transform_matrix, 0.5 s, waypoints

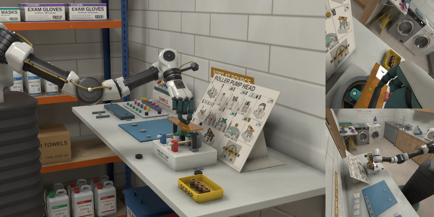R 495 -597 155, 0 0 -100, -21 -98 0, 29, tips 15 16 124, 15 76 125, 6 45 62, -10 42 56, -22 42 51. Base. Camera -451 -1739 554, 58 78 -24, 80 -60 0
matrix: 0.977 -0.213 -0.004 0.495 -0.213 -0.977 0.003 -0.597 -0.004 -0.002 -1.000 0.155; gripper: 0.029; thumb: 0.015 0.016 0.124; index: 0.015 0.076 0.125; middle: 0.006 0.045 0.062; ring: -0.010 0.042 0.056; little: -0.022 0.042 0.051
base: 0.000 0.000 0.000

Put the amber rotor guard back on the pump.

matrix: 0.979 -0.205 -0.002 0.495 -0.205 -0.979 0.002 -0.597 -0.003 -0.001 -1.000 0.145; gripper: 0.013; thumb: 0.016 0.034 0.121; index: 0.017 0.058 0.122; ring: -0.010 0.041 0.057; little: -0.021 0.040 0.053
